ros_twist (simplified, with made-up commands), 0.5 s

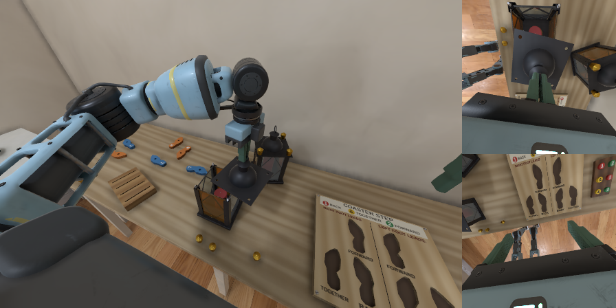R 438 -268 406, 0 0 -100, 0 -100 0, 110. L 498 132 296, 0 0 -100, 97 -22 0, 4. Base. Head 23 40. Camera 171 33 593, 70 30 -65, 39 -92 0

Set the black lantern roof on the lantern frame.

right_twist: {linear: {x: 0.000, y: 0.000, z: 0.000}, angular: {x: 0.00, y: 0.00, z: 0.00}}
right_gripper: {position: 0.110}
left_twist: {linear: {x: -0.022, y: 0.087, z: -0.017}, angular: {x: -0.01, y: 0.00, z: 0.32}}
left_gripper: {position: 0.000}
cmd_vel: {linear: {x: 0.000, y: 0.000}, angular: {z: 0.000}}
head: {pan: 0.00, tilt: 0.00}
